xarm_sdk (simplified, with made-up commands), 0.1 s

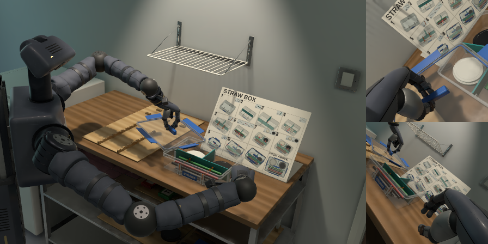R 648 -303 915, 23 44 -87, 40 77 50, 20, tips 15 29 125, 24 65 125, 6 64 125, -10 40 66, -22 39 59. L 574 174 923, 0 0 -100, -98 -21 0, 10, tips 15 -33 124, 24 -57 125, 6 -58 125, -10 -43 56, -22 -41 51. Base. Camera 29 -1328 1705, 34 84 -43, 94 -34 6
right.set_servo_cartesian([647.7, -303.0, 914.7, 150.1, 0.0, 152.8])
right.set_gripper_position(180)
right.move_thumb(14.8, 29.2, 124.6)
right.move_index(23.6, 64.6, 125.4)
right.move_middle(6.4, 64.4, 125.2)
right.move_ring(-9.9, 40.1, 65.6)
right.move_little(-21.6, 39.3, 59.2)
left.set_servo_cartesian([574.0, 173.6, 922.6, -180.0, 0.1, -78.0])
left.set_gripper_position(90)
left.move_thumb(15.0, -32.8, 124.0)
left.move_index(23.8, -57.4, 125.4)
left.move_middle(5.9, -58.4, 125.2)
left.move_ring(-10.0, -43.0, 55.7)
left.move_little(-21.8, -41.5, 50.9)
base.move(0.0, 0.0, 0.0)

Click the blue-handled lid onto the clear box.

right.set_servo_cartesian([647.4, -303.5, 914.8, 150.0, 0.0, 152.8])
right.set_gripper_position(178)
right.move_thumb(14.8, 29.0, 124.7)
right.move_index(23.6, 64.4, 125.3)
right.move_middle(6.4, 64.5, 125.3)
right.move_ring(-10.0, 40.3, 66.0)
right.move_little(-21.4, 39.3, 59.7)
left.set_servo_cartesian([596.0, 125.6, 922.4, -180.0, 0.1, -72.0])
left.set_gripper_position(0)
left.move_thumb(16.3, -41.3, 121.4)
left.move_index(23.0, -52.9, 124.1)
left.move_middle(5.5, -54.5, 123.2)
left.move_ring(-10.1, -43.3, 55.6)
left.move_little(-21.4, -41.5, 50.9)
